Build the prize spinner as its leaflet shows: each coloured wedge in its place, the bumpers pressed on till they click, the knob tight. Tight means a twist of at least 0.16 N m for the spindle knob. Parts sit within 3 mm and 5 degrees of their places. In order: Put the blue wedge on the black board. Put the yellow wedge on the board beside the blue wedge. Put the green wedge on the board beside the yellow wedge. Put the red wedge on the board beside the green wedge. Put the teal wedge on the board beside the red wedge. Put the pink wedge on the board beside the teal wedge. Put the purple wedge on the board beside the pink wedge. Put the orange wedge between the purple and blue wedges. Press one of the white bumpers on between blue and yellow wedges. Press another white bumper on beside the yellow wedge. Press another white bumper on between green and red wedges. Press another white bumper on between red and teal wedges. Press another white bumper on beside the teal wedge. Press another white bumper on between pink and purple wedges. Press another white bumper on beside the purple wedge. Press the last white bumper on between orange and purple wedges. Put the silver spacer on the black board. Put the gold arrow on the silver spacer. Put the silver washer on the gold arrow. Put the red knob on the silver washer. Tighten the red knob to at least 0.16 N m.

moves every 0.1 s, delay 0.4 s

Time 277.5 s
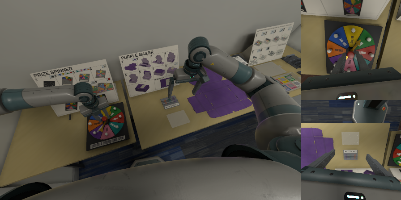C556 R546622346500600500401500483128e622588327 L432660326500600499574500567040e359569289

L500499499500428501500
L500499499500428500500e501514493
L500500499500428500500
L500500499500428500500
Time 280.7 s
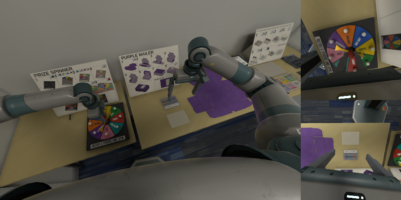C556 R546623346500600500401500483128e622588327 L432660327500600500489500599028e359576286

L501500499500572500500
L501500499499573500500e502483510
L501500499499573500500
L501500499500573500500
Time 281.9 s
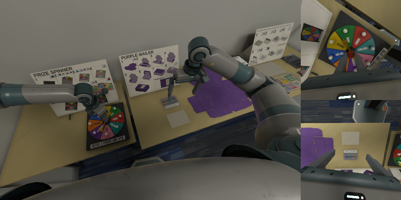C556 R546622346500600500401500483128e622588327 L432660326499600500580501440028e360561294

L501500499500501500514
L501500499500501500512
hold
hold
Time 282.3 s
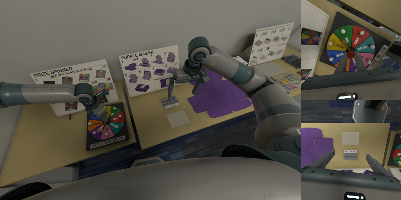C556 R546622346500600500401500483128e622588327 L432660326499600500578501438028e361561294

hold
L499490499
L499476499500500499540e497484499
L495459493500500499540
L489446484500500500540
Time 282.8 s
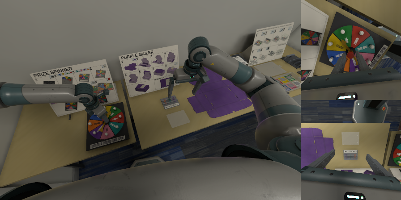C556 R546622346500600500401500483128e622588327 L432660326499600500578501437040e361561294

L480444472500500500531
L472450461
L469460456
L470470459
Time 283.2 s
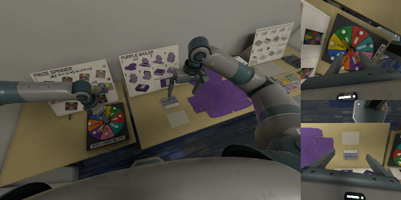C556 R546622346500600500401500483128e622588327 L432654326500600500578500437079e359557293

L479479470
L488489483
L496495493
hold
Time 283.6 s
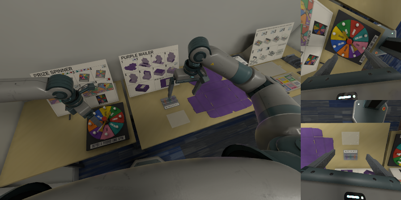C556 R546622346500600500401500483128e622588327 L424638316500600501578501437110e350548280

hold
hold
hold
hold
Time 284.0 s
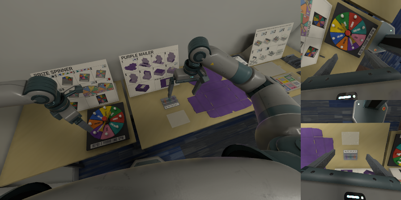C556 R546622346500600500401500483128e622588328 L419633309500600500578500437110e345545271

hold
hold
hold
hold
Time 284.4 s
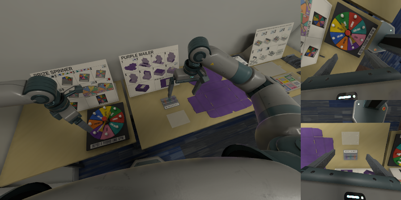C556 R546622346500600500401500483128e622588327 L419633308500600500578500437110e345545271

hold
hold
hold
hold
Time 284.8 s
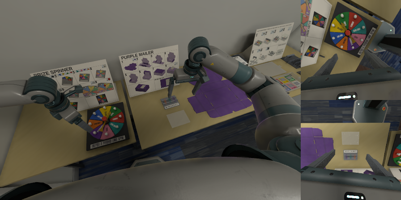C556 R546622346500600500401500483128e622588327 L419633308500600500578500437110e345545271

done
